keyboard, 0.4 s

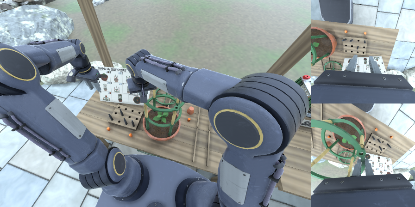R -58 462 384, -5 97 25, -98 1 -22, 11. L -323 498 456, 0 100 0, -96 0 28, 36. Base. Camera 900, 0 81 58, 100 0 0

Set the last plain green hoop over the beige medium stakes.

R> f7 x11
